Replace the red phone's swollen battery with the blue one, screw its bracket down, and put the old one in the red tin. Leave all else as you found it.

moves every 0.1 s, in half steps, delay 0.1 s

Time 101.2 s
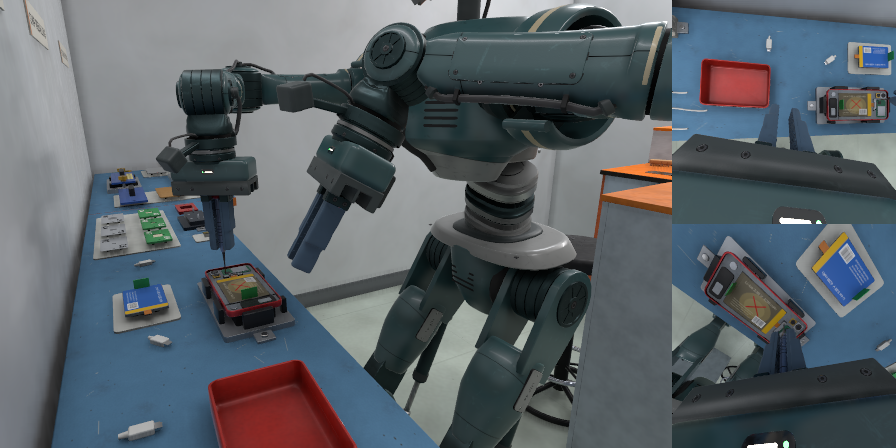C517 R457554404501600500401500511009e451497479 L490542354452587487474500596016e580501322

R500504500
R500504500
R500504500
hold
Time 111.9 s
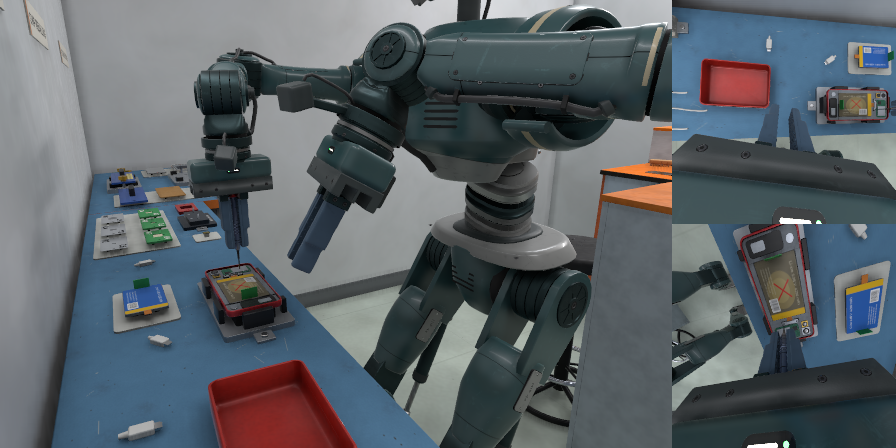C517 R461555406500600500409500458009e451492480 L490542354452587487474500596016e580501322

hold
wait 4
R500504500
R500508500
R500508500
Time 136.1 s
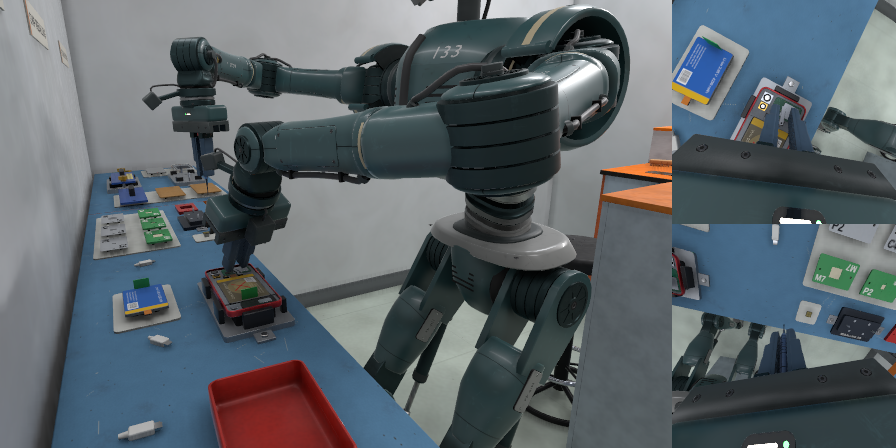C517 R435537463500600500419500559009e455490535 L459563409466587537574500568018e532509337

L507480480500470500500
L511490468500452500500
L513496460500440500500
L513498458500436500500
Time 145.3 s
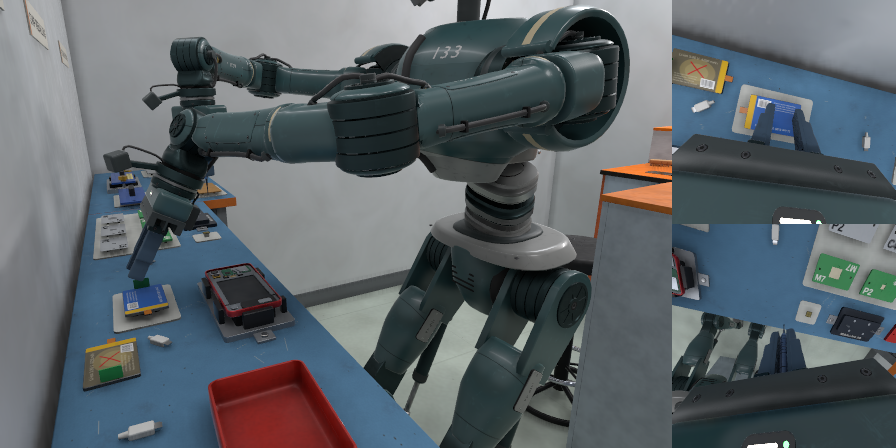C517 R435537463500600500419500559009e455490535 L425561398456587476452500588026e508510366

hold
hold
hold
hold
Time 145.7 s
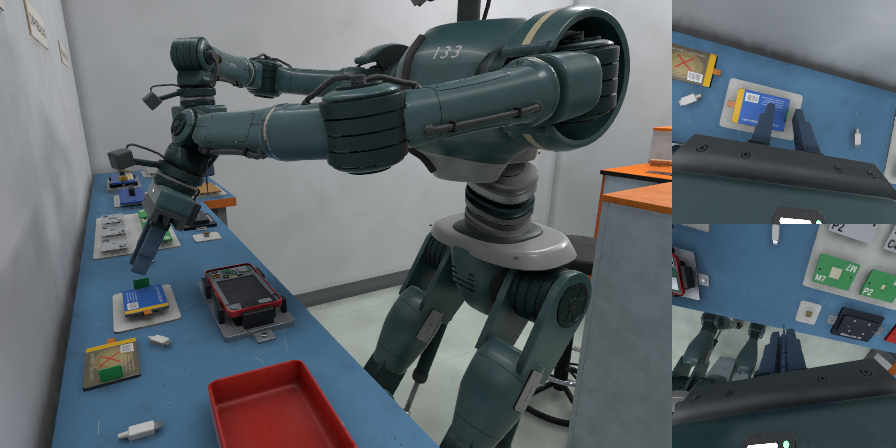C517 R435537463500600500419500559009e455490535 L425561401456587476452500588026e507510367

hold
hold
L496508504500500500492
L494516508500502500487
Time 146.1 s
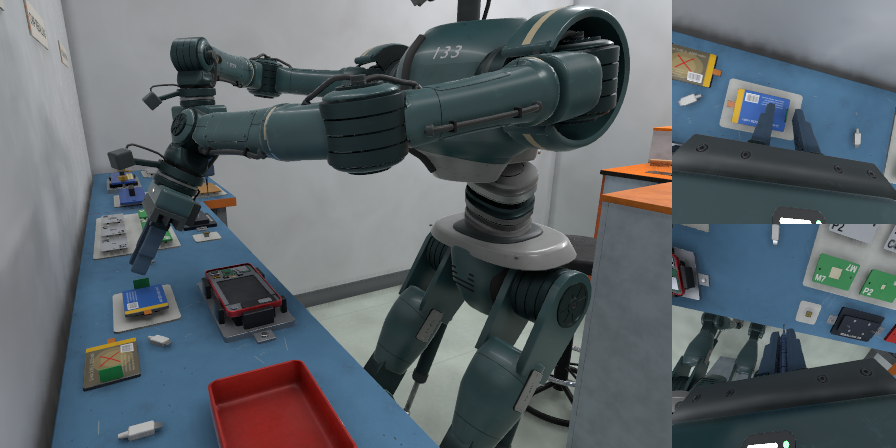C517 R435537463500600500419500559009e455490535 L424561401456587476452500588026e507510367

L494524508
L496528504
L498524504
L498516502
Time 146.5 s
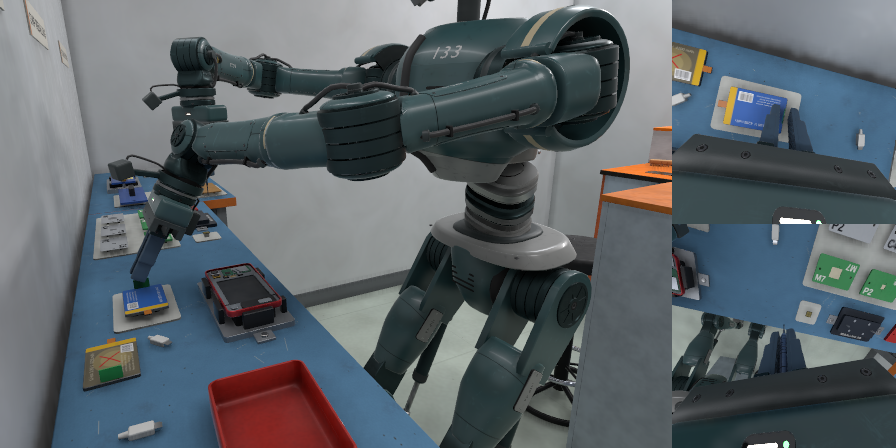C517 R435537463500600500419500559009e455490535 L423566402456587477453500588013e507512369

L500508500
hold
hold
L500500500500500500487
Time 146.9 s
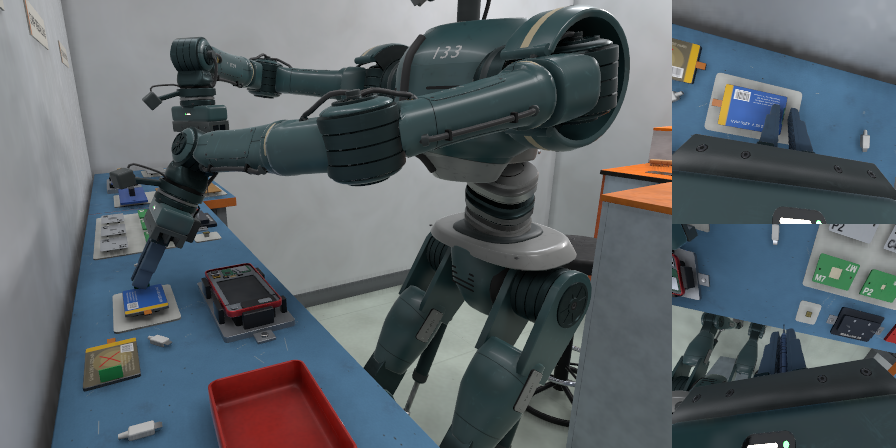C517 R435537463500600500419500559009e455490535 L423568402456587477453500588013e507513370

hold
hold
hold
hold
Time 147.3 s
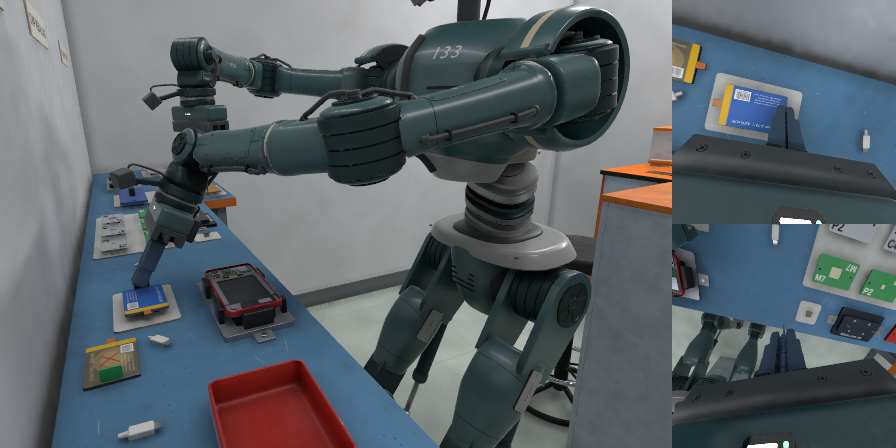C517 R435537463500600500419500559009e455490535 L423568402456587477453500588000e507513370

hold
L500490500
L500478500500502500500
L506464498500512500500e505474478
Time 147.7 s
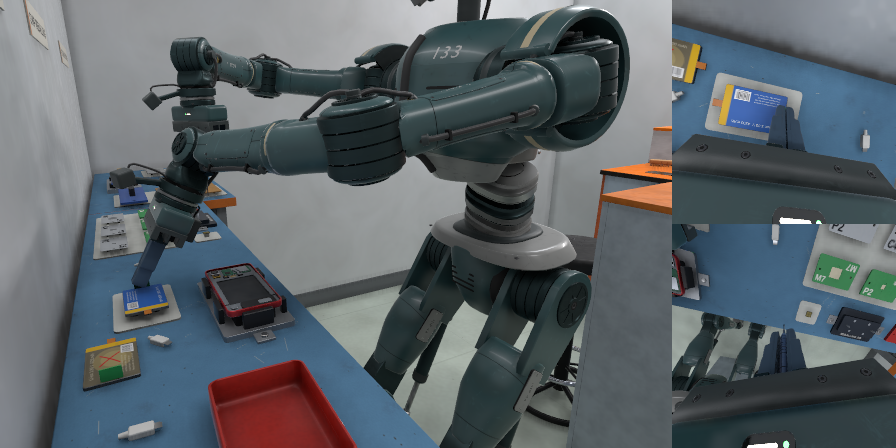C517 R435537463500600500419500559009e455490535 L423568402456587477453500588000e507513370

L514458496500524500500
L524462489500542500500
L530474487500558500500
L534484487500564500500
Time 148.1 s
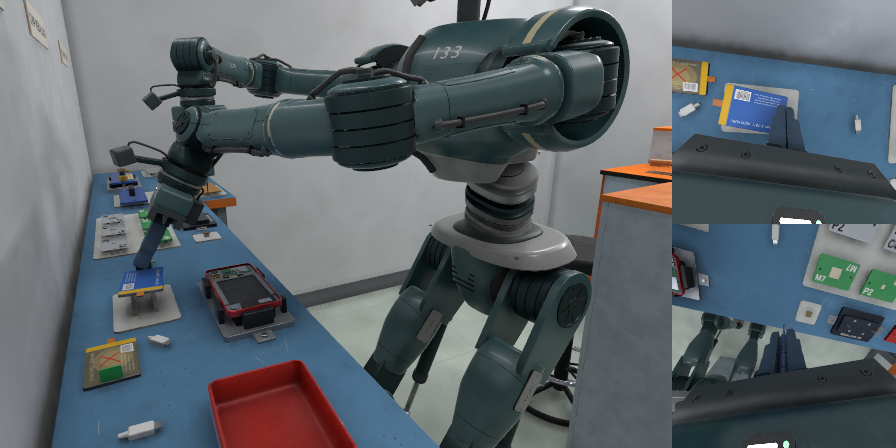C517 R435537463500600500419500559009e455491535 L426560401452587485470500595000e510508362

L536490489500566500500
L536496489500566500500
L536500487500566500500
L538500487500566500500
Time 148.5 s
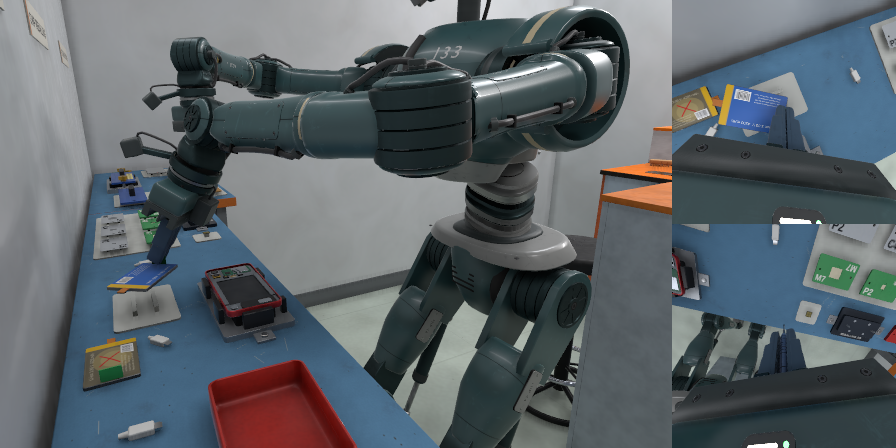C517 R435537463500600500419500559009e455491535 L434557399451586509518500598000e520508348

L538500487500566500500
L536500487500566500500
L536500487500566500500
L538500487498566500500
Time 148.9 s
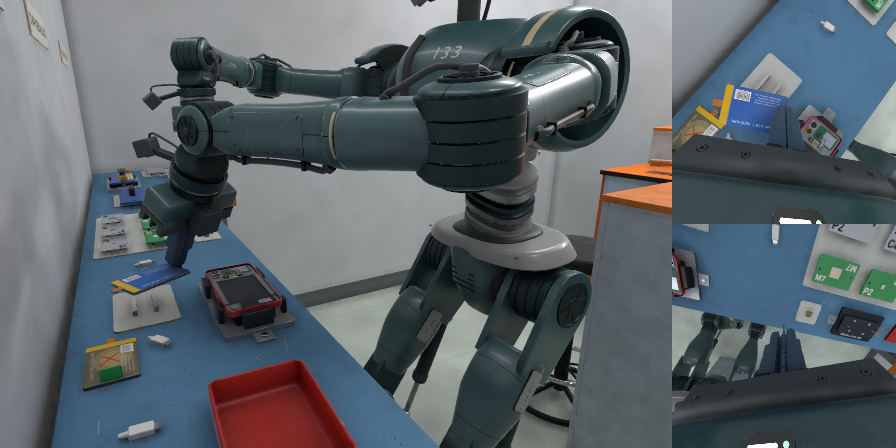C517 R435537463500600500419500559009e455491535 L442557396461586532562500578000e528509340

L538500487498566500500
L538500487500566500500
L538500485500566500500
L538500485500568502500
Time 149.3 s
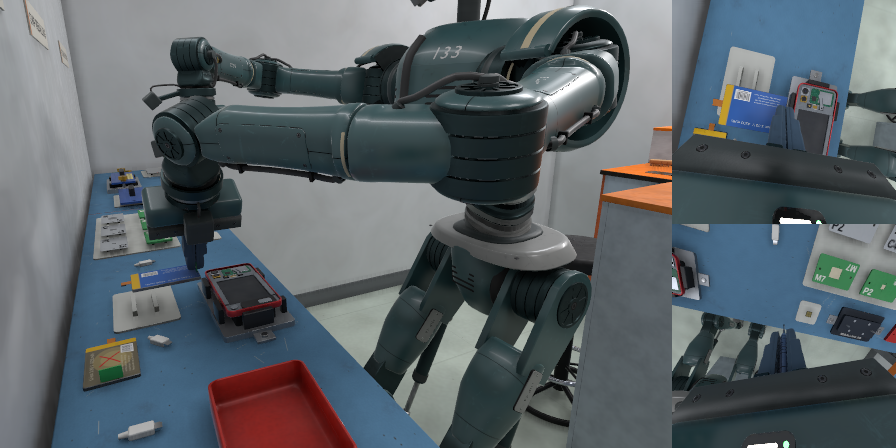C517 R435537463500600500419500559009e455491535 L450557393480587546592500540000e530511339

L540500487500568502500
L540500485498566500500
L538500485498566500500
L538500485500566500500
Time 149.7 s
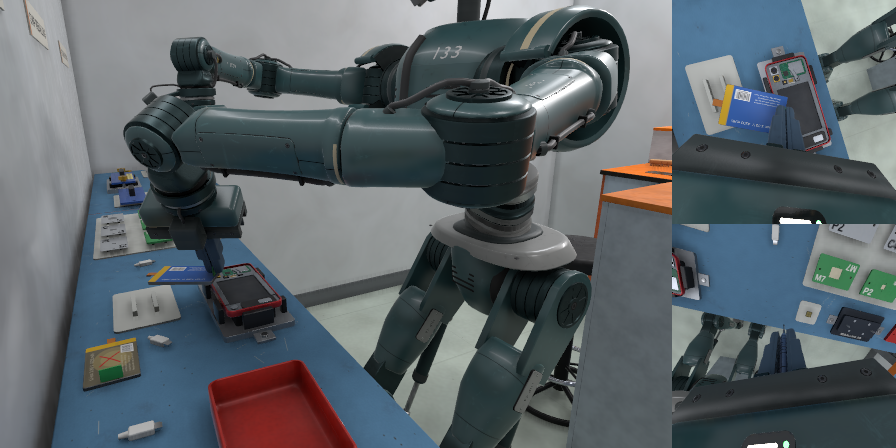C517 R435537463500600500419500559009e455491535 L458557390505586550600500491000e528512341

L538500485500566500500
L534500485498566500500
L530500485498566502500
L524502487500566500500e475484523
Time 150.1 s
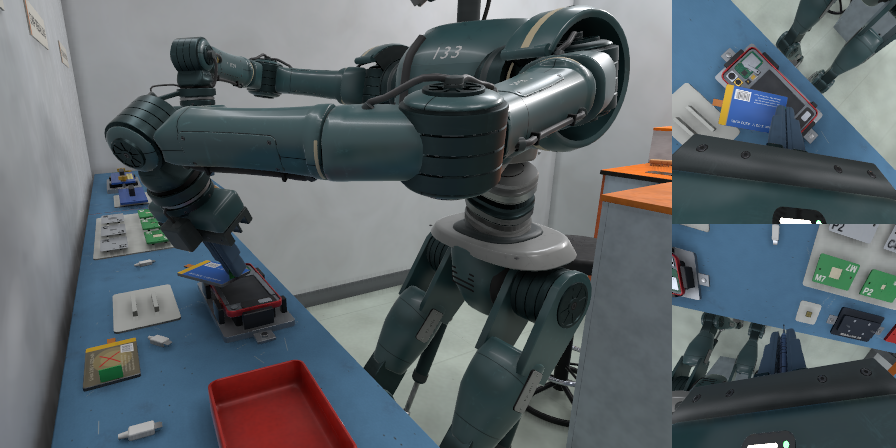C517 R435537463500600500419500559009e455490535 L467557386530587540580500439000e522510345

L516502492500562500500e471470525
L508506496500548500500e481480521
L504514496500530500500e488494514
L502516498500514500500
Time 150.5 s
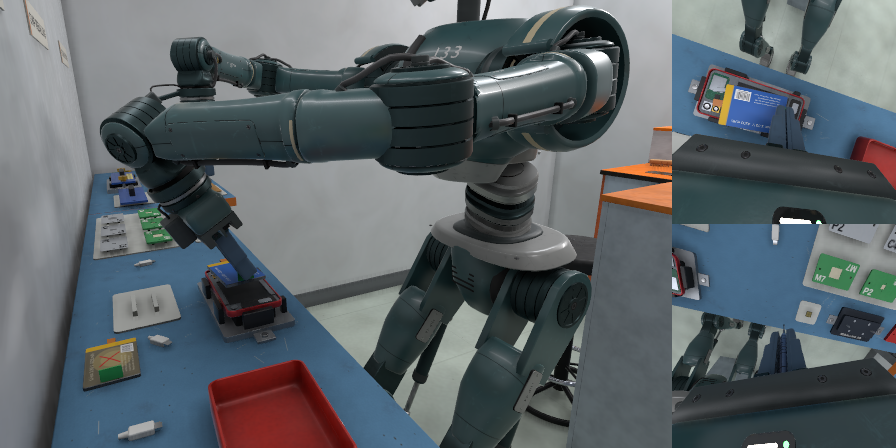C517 R435537463500600500419500559009e455490535 L470558385543587526552500414000e518507349

L500512498
hold
hold
L500500502
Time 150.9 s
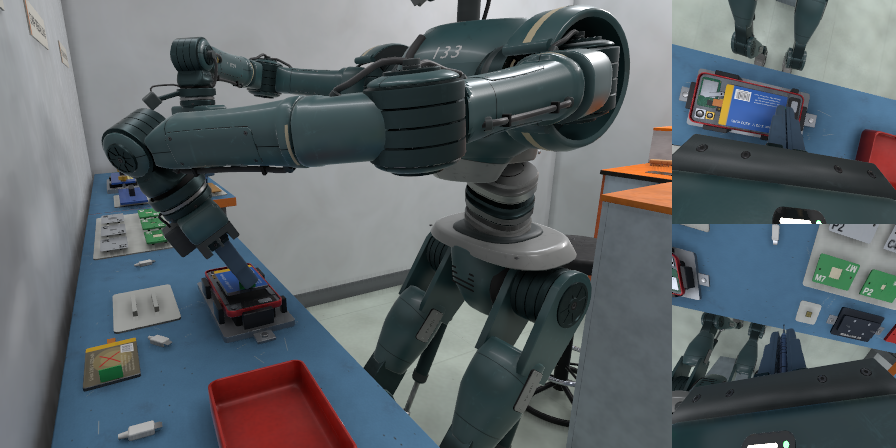C517 R435537463500600500419500559009e455490535 L470560384544587523546500411000e518507350

hold
hold
hold
hold
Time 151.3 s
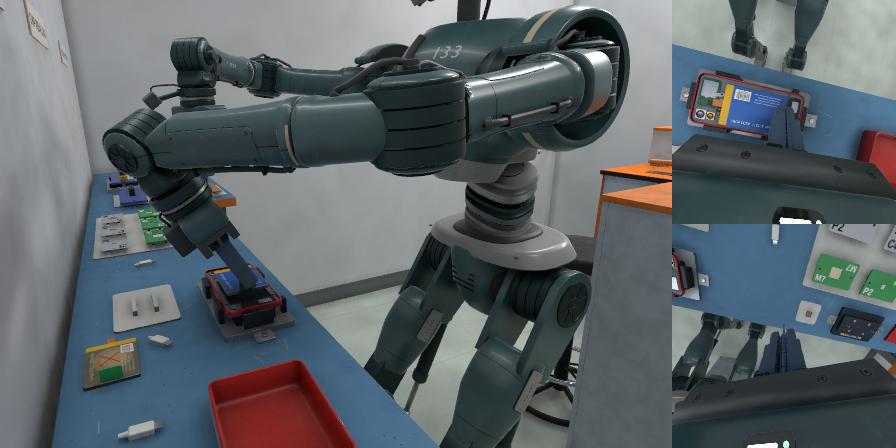C517 R435537463500600500419500559009e455490535 L470560385544587523546500411000e518507350

hold
hold
L502504500
L502508500500502500500
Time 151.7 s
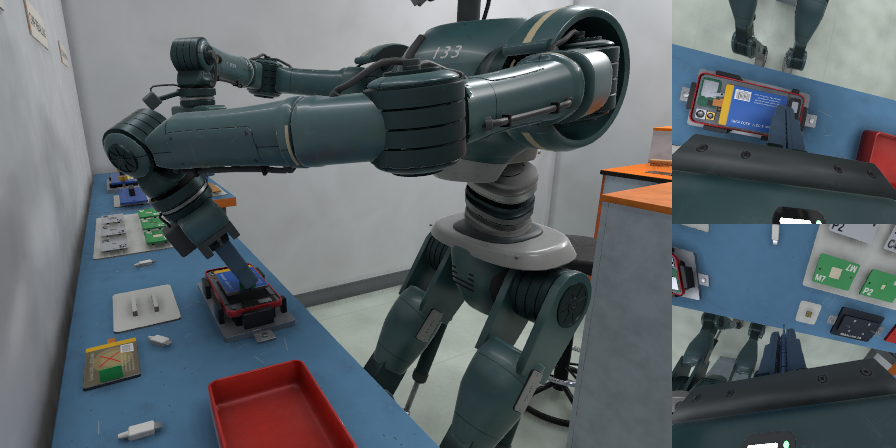C517 R435537463500600500419500559009e455490535 L470560385544587523546500411000e518507350

L502510500
L502510500
hold
hold
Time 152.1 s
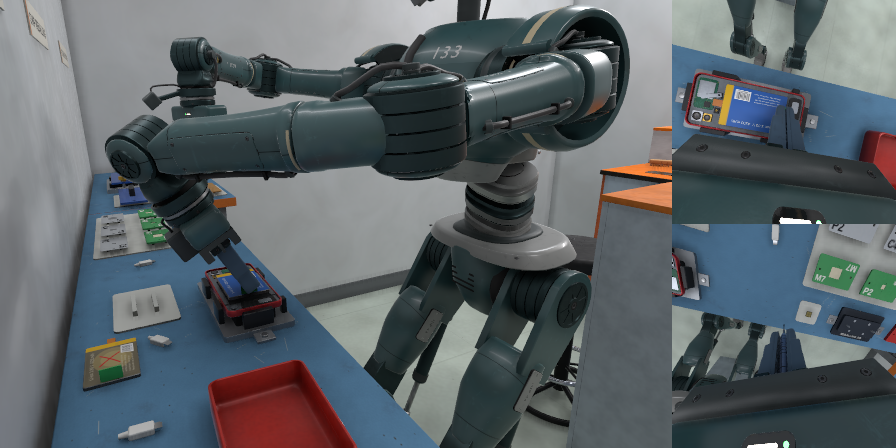C517 R435537463500600500419500559009e455490535 L471562385544587523546500411000e518508350

hold
hold
hold
hold
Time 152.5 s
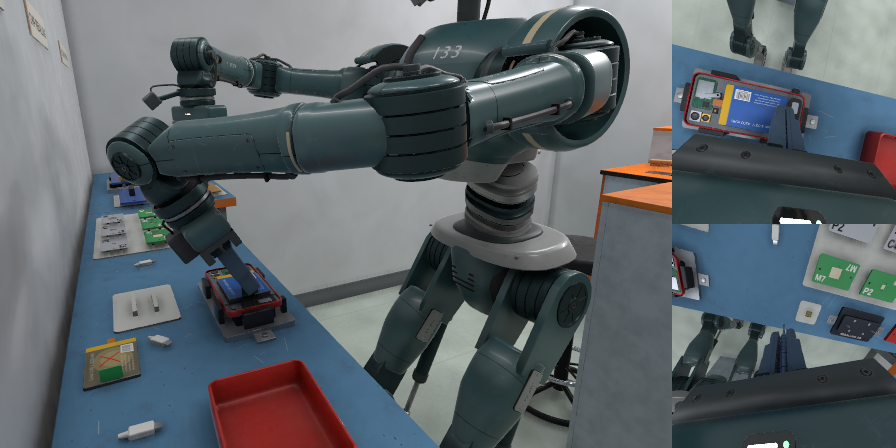C517 R435537463500600500419500559009e455490535 L471563385544587523546500411000e518508350

hold
hold
hold
hold
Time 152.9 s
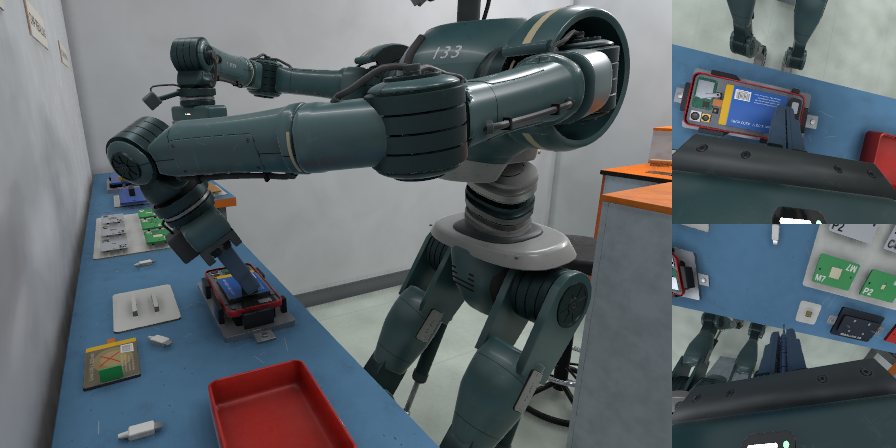C517 R435537463500600500419500559009e455490535 L471563385544587523546500411000e518508350

hold
hold
hold
hold
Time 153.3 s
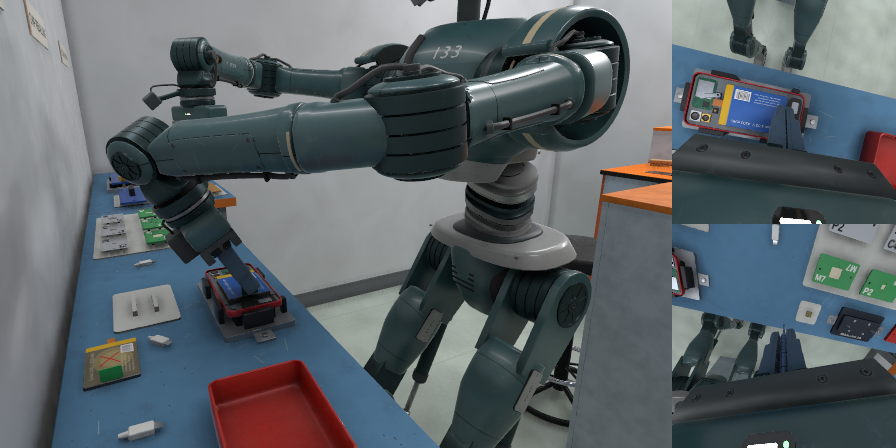C517 R435537463500600500419500559009e455490535 L471563385544587523546500411000e518508350

hold
hold
L498502500
L498504500
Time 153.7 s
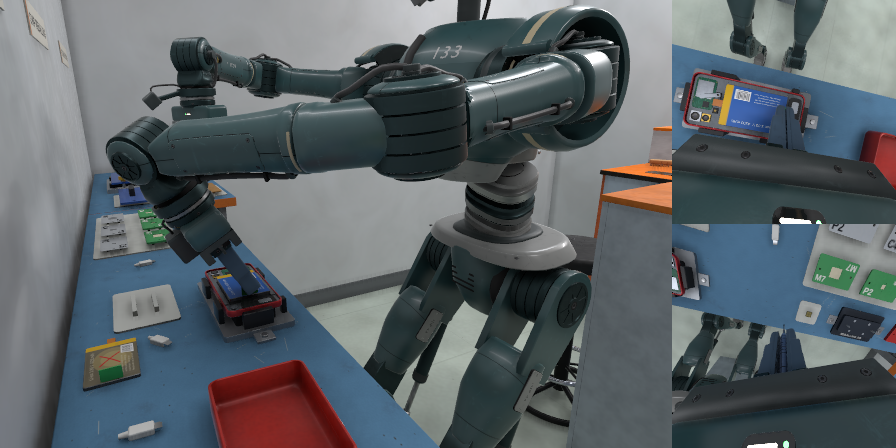C517 R435537463500600500419500559009e455490535 L471563385544587523546500411000e518508350

L500506500
L500508500
L500508500
L500506500
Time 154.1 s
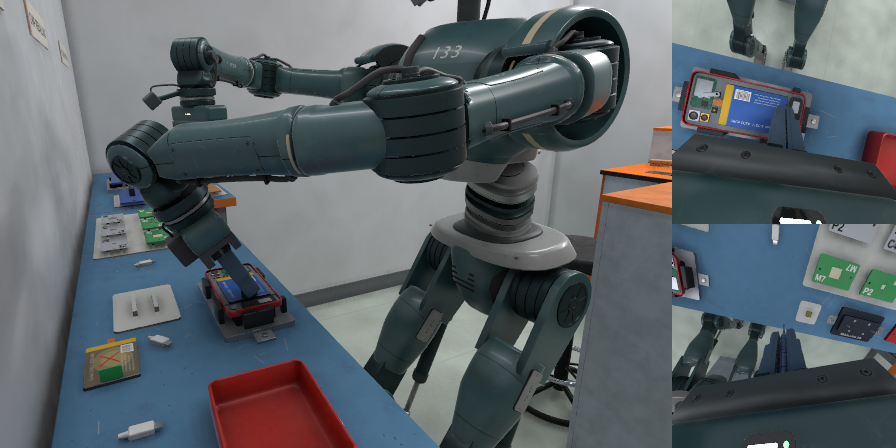C517 R435537463500600500419500559009e455490535 L471564385544587523546500411000e518509350

L500506500
L500508500
L500500500
hold
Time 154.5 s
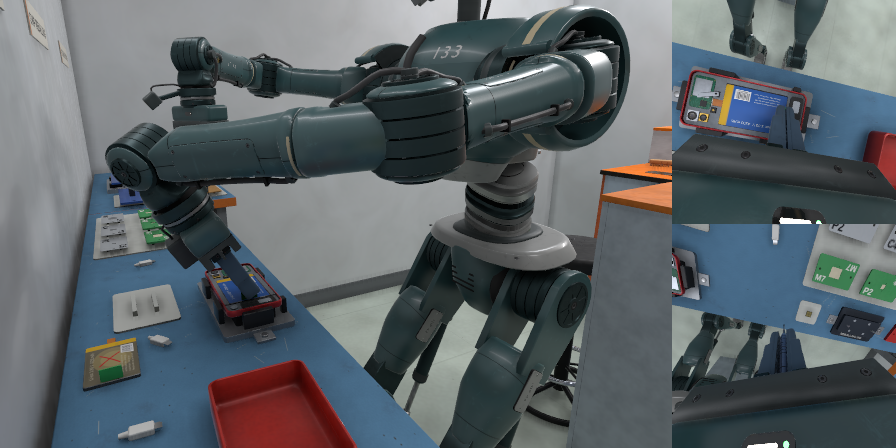C517 R435537463500600500419500559009e455490535 L471564385545587523546500411000e518509351

hold
hold
hold
hold
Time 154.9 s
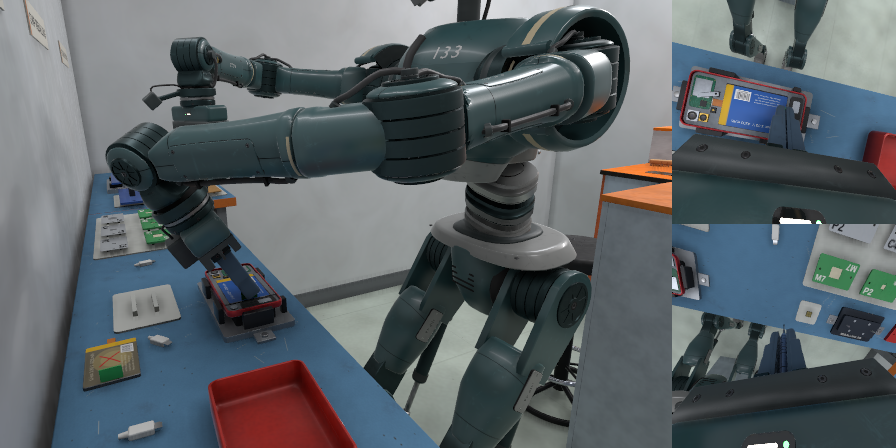C517 R435537463500600500419500559009e455490535 L471564385544587523546500411000e518509351

L500500500500500500514
hold
hold
hold
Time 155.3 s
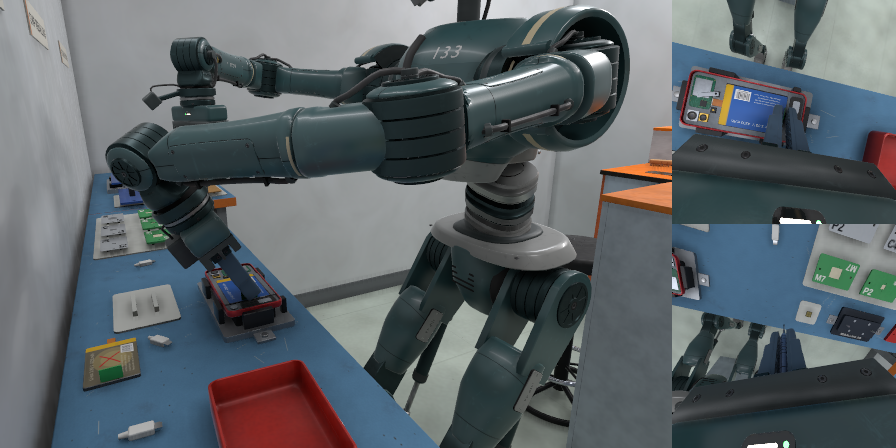C517 R435537463500600500419500559009e455490535 L471564385544587523546500411011e518509351

L500498500
L500492500
L500484502500498500512
L498476506500490500500
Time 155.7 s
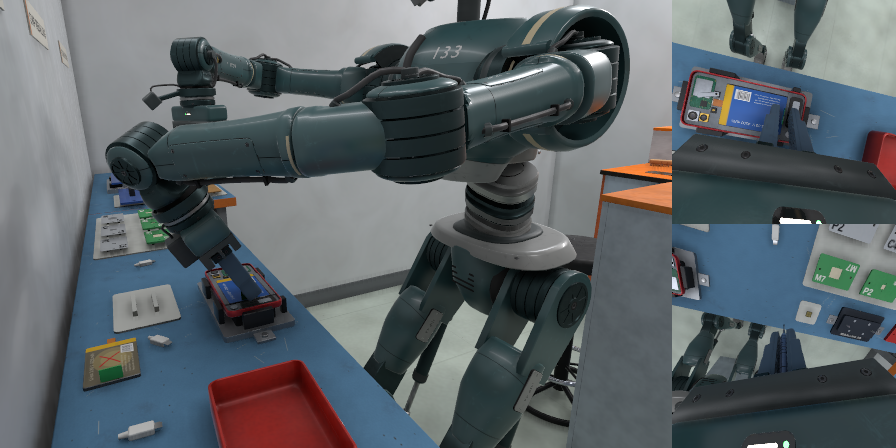C517 R435537463500600500419500559009e455490535 L471564385545587523546500411014e518509350

L494474512500476500500
L491484522500458500500
L489496530500444500500
L489502532502438500500
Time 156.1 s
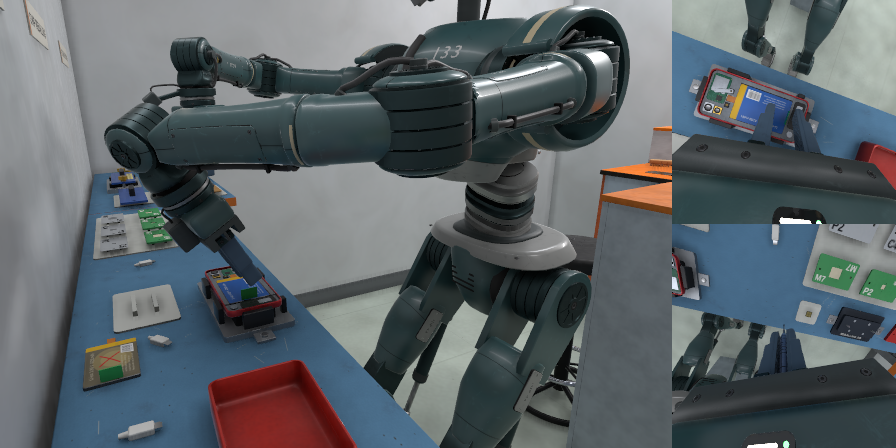C517 R435537463500600500419500559009e455490535 L470559387540587530561500420026e519508348

L487500532502436500500
L487500532500436500500
L485500532500436500500
L485502528500436500500
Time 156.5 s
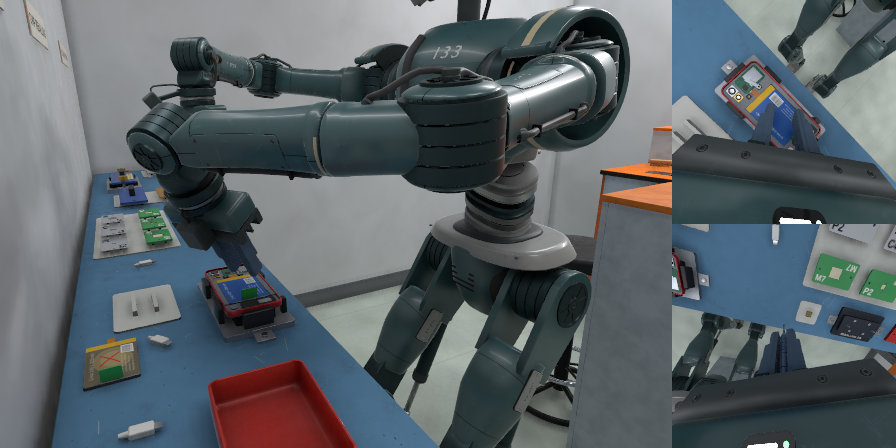C517 R435537463500600500419500559009e455490535 L467559394521587545590500457026e525510343

L485502528502436500500
L485500528502438498500e521492481
L485500526500438498500e520490483
L485500526500436500500e518492486
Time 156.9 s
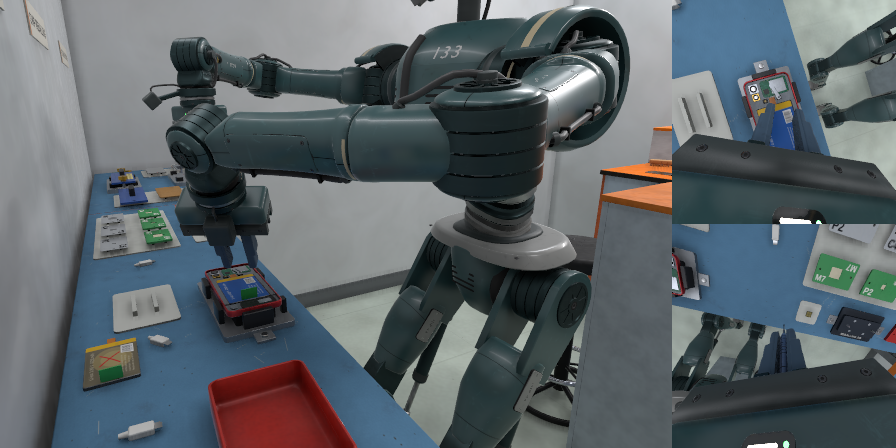C517 R435537463500600500419500559009e455490535 L463560401499586550600500502026e530510338

L487502524500436500500e512490490
L487500524500438500500
L487500522502442500500
L490500516502454500500
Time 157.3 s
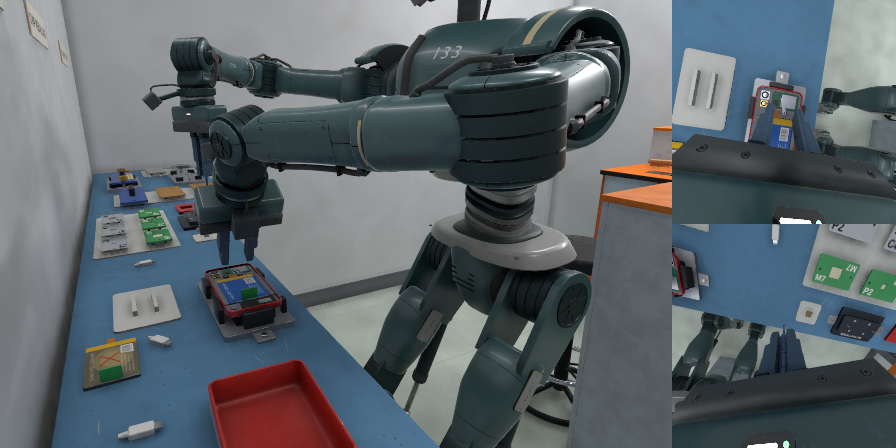C517 R435537463500600500419500559009e455491535 L460560406476587544588500547026e532508337

L494500510500470498500
L498500504500486498500
hold
hold
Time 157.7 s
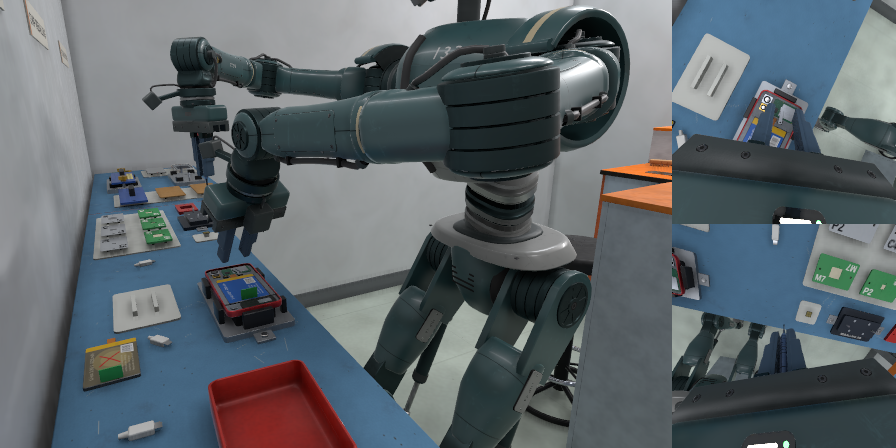C517 R435537463500600500419500559009e455490535 L459560409466587537574500567026e531506337

hold
hold
hold
hold
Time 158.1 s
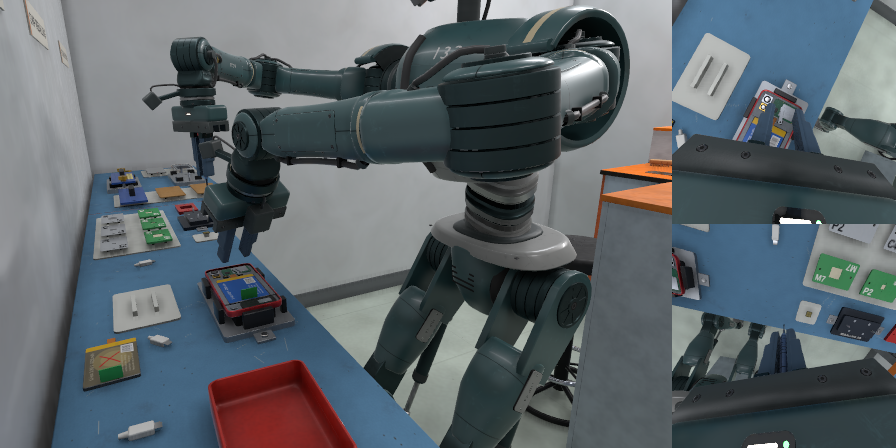C517 R435537463500600500419500559009e455490535 L459559409466587537574500567026e532506337

hold
hold
L500506500500500500486
L500512500
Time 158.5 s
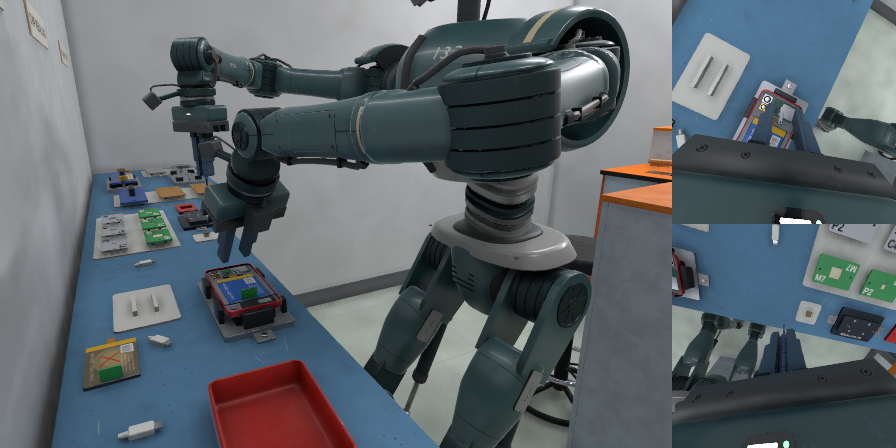C517 R435537463500600500419500559009e455490535 L459560409467587537574500567026e532506337

L500516500
L500518500
L500516500
L500510500
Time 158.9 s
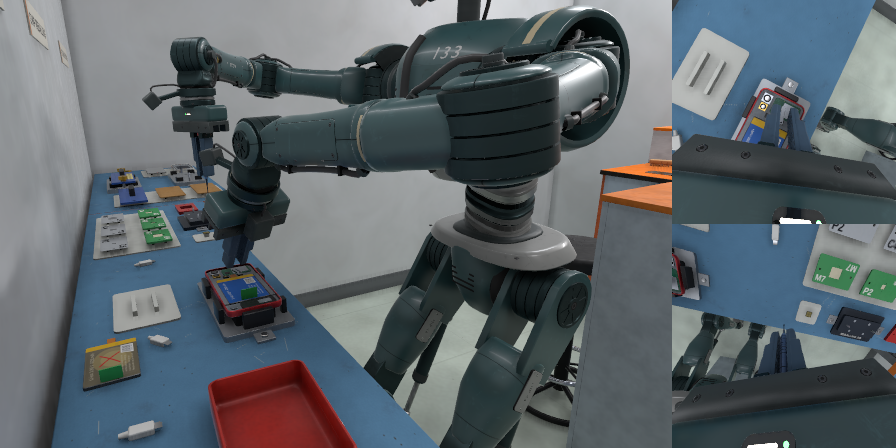C517 R435537463500600500419500559009e455490535 L459563409467587537574500567012e532508337

L500504500
L500502500
hold
hold
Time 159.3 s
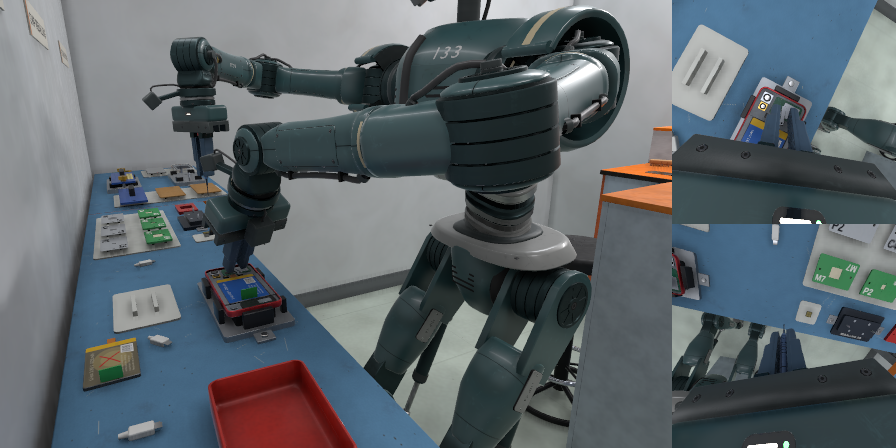C517 R435537463500600500419500559009e455490535 L459564409467587537574500567012e532509337

hold
hold
hold
hold
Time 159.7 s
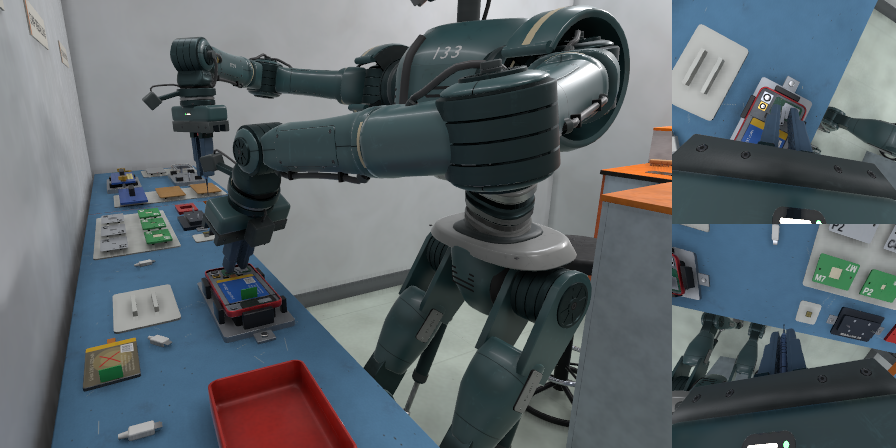C517 R435537463500600500419500559009e455490535 L459564409467587537574500567012e532509337

L500502500
hold
L500504500
L500504500
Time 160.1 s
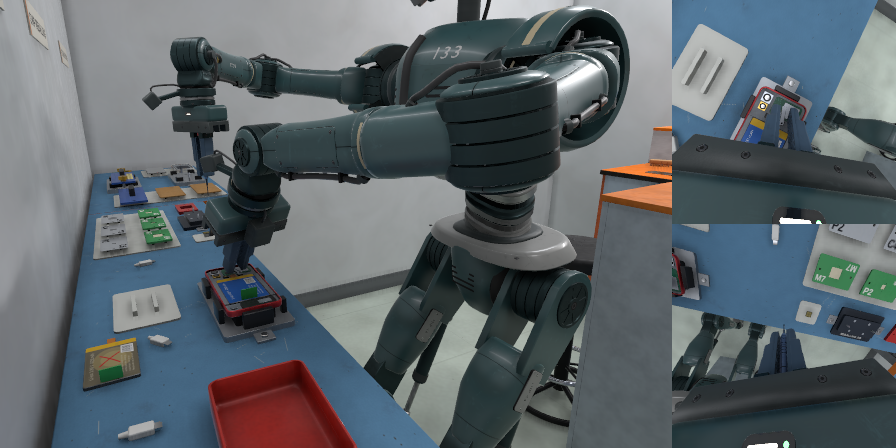C517 R435537463500600500419500559009e455490535 L459564409467587537574500567012e532509337

L500504500
L500500500
hold
hold
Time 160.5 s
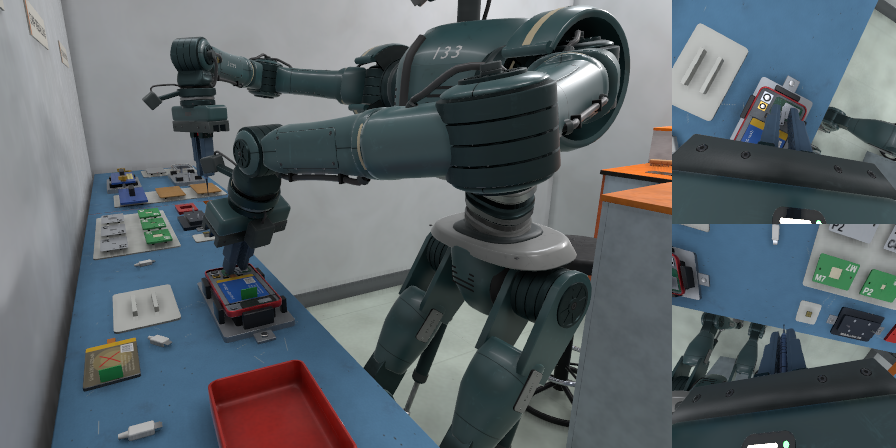C517 R435537463500600500419500559009e455490535 L459565409466586537574500567012e532509337

hold
hold
hold
hold
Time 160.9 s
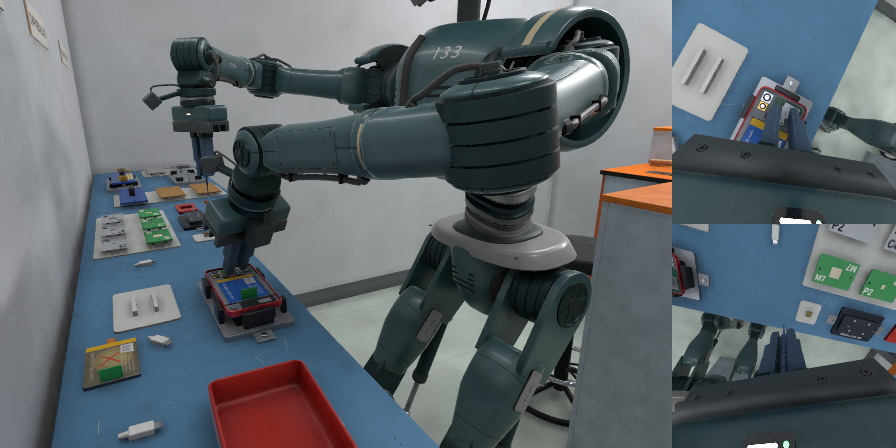C517 R435537463500600500419500559009e455491535 L459565409467587537574500567012e532509337

hold
L500500500500500500497
hold
L500500500500500500497
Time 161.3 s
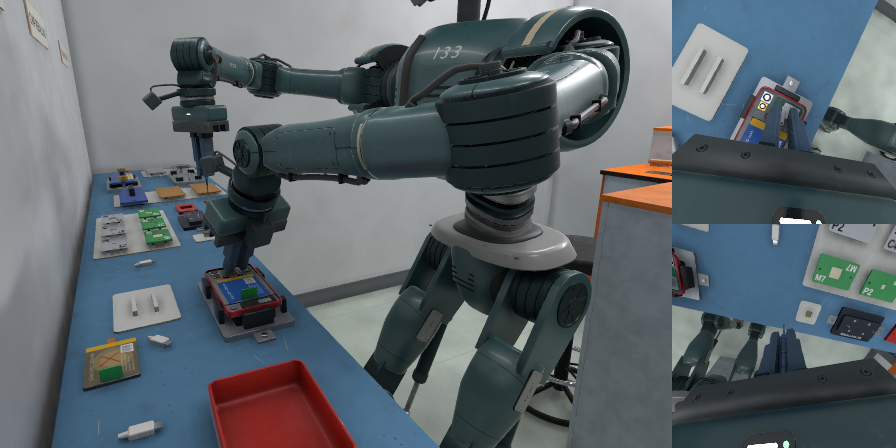C517 R435537463500600500419500559009e455490535 L459565409467587537574500567008e532509337

hold
hold
hold
hold
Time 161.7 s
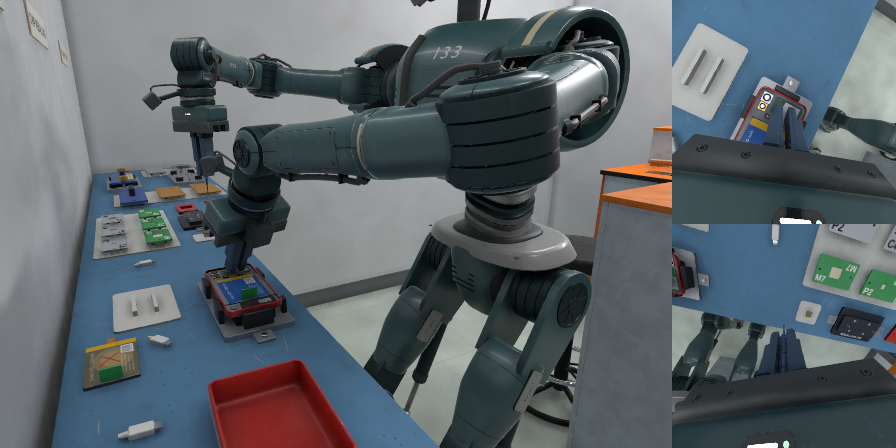C517 R435537463500600500419500559009e455490535 L459565409467587537574500567005e532509337

L500498500500500500507
hold
L500500500500496500500
L498500498500484500500
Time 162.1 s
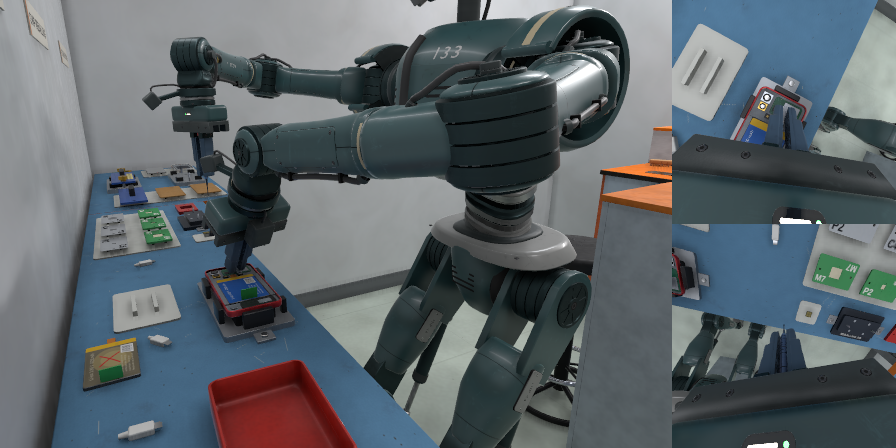C517 R435537463500600500419500559009e455490535 L459564409467587537574500567005e532509337

L496500496500470500500
L496500496500462500500
L498500496500462500500
L498500496500462500500
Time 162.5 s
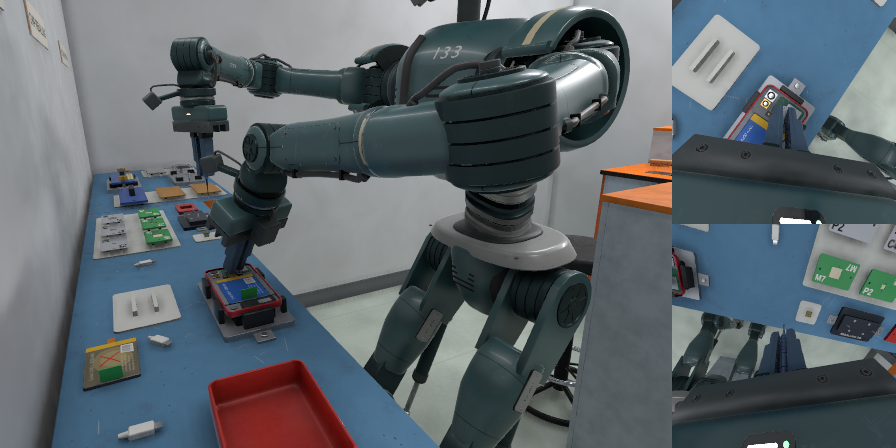C517 R435537463500600500419500559009e455490535 L458564408459587529557500582005e531509338

L498500496500460500500
L498500496500460500500
L498500496500462500500
L500500496500462498500
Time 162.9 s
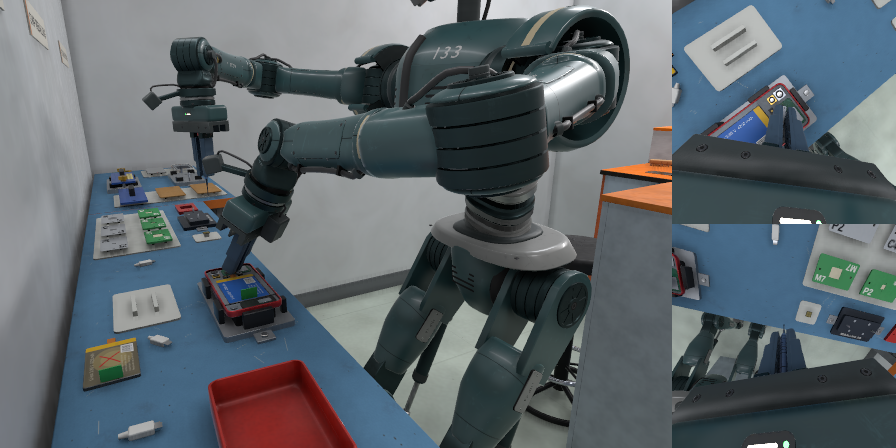C517 R435537463500600500419500559009e455490535 L457564407453586517534500594005e530510339

L500500494500462498500
L498502494500462500500
L498502494500460500500e480498517
L500500496500460500500
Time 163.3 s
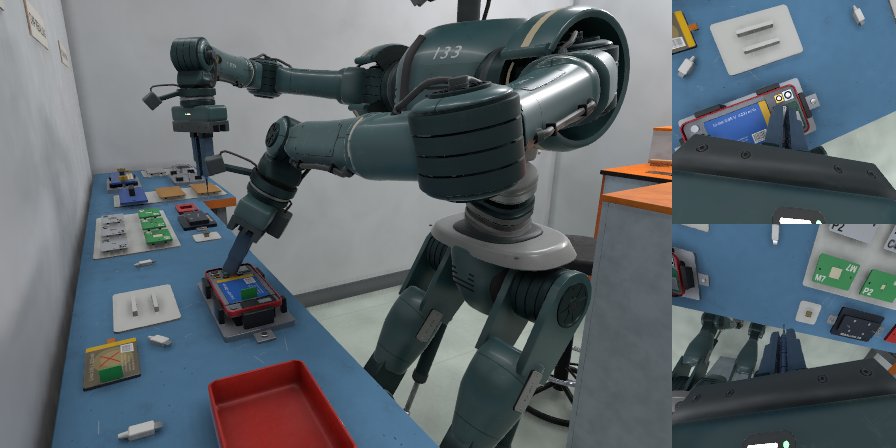C517 R435537463500600500419500559009e455490535 L457564406450587504506500600005e526512342

L500500494498462500500
L502500494500462500500
L502500494500462500500
L502500496500462500500
